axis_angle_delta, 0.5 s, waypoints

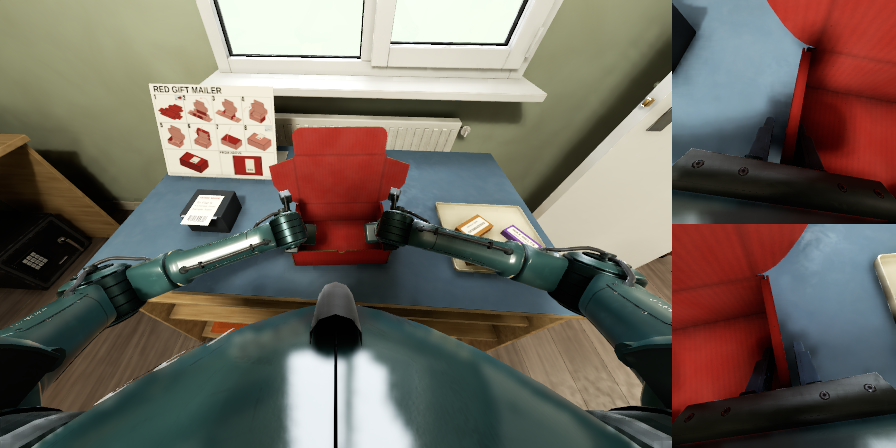R 495 -136 29, 57 -11 -81, 0 -99 13, 28. L 486 116 27, 55 12 -82, 3 -99 -13, 28. Base. Head 0 50. Camera 104 0 533, 65 0 -76, 0 -100 0

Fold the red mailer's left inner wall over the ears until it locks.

right position: 0.1 0.1 3.9; rotation: 0.67 0.68 0.28 3.5; gripper: 4.0
left position: 0.1 0.0 -1.4; rotation: 0.68 -0.71 0.16 1.0; gripper: 2.8
base: 0.0 0.0 0.0
head: -0.1 0.0
